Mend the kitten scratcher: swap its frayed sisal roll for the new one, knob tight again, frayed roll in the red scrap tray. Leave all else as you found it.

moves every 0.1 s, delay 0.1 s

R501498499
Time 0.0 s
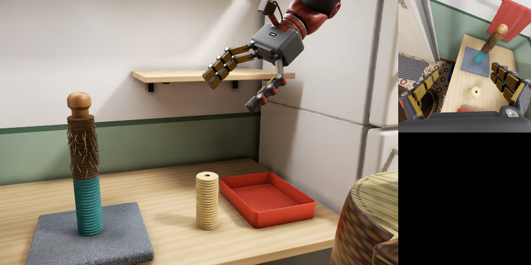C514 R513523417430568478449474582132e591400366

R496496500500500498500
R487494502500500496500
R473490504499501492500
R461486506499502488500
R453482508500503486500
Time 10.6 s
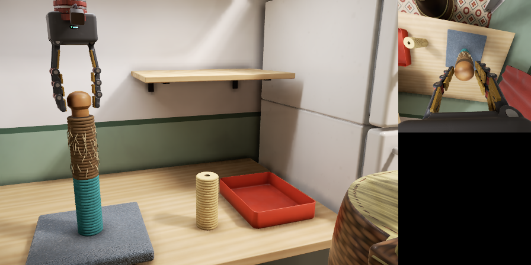C514 R434526428500600500409500459059e526426386

R502498499500556500500
R502498499500556500500
R502498499500557500500
R502498499501557500500
R501498499501556500500
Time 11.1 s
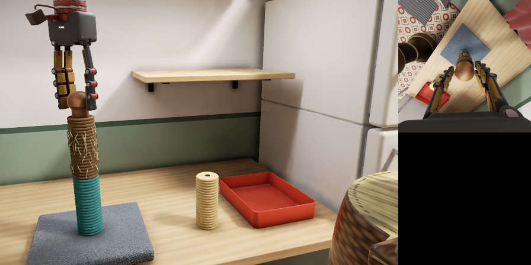C514 R434526427500600499417500556059e526426386

R501498499501556500480
R502498499500556500500
R502498499500552501500
R502498500500532501500
R502498499500507500500
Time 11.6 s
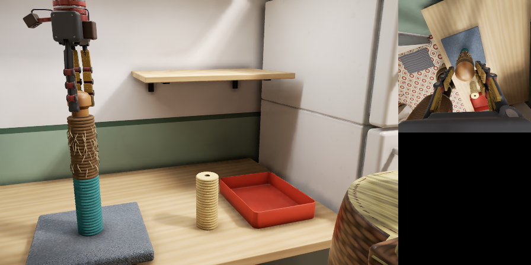C514 R434526427500600500503500600059e527426386

R502498499500479500500
R501498499500458500500
R501498499500447500500
R501498499500444500500
R501498499500444500500
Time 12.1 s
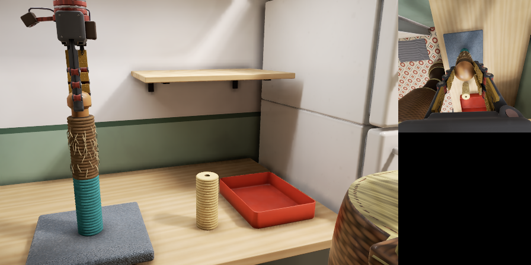C514 R434526428500600500464500593048e526426386

R501498499500444500500
R501498499499443500500
R501498499499443500500
R501498499499444500500
R501498499499444500500
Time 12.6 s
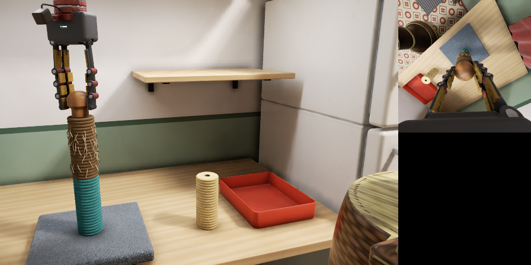C514 R434526428500600500401500517047e526426386

R501498499499443500500
R501498499499443500500
R501498499499444500500
R501498499499444500500
R501498499499444500500
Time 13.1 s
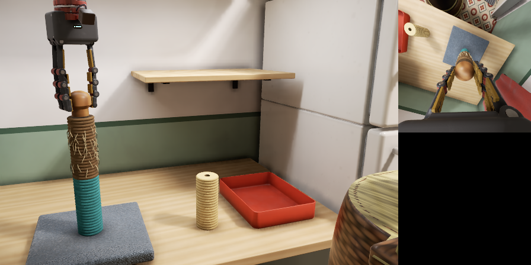C514 R434526428500600500434500425047e526426386

R501498499500444500500
R501498499499443500500
R501498499499443500500
R501498499499444500500
R501498499499444500500
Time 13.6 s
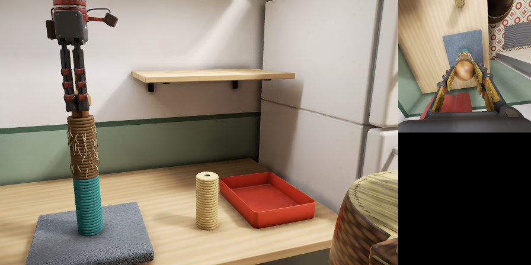C514 R434526428500600500530500405047e526426386

R501498499499443500500
R501498499499443499500
R501498499499444499500
R501498499499444499500
R501498499500444499500
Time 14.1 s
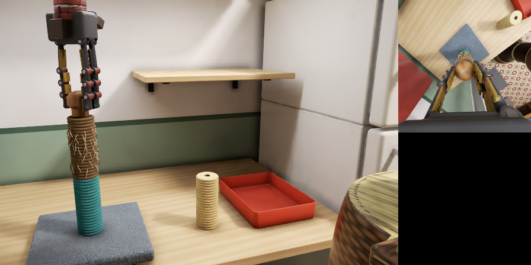C514 R434526428500600500597500476047e527426386

R501498499500444499510
R501498499500443499500
R501498499500447499500
R501498499500466499500
R502498499
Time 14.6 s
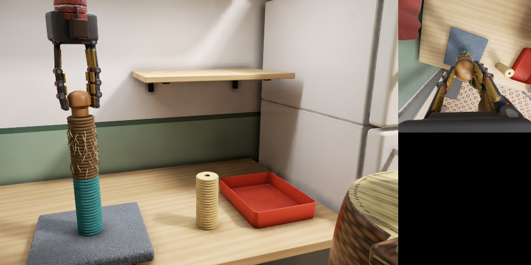C514 R434526427500600500572500569051e527426386

R503498499500498500500
hold
hold
hold
hold
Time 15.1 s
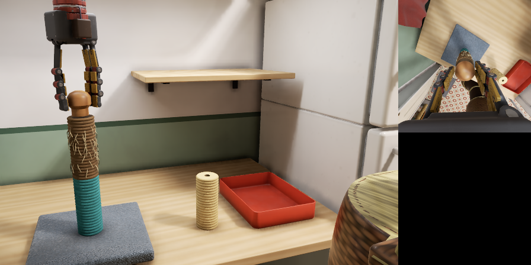C514 R434526427500600500563500577058e527426386

R501498500500523500500
R502498500500546500500
R502498500500556500500
R502498499501556500500
R502498499501557500500
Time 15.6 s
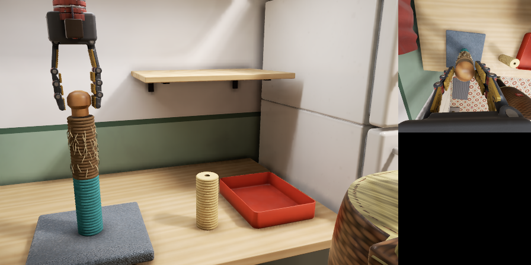C514 R434526428500600500594500535058e526426386

R502498499501557500500
R502498499500556500500
R501498499500556500500
R502498500500556500500
R502498500501556500500
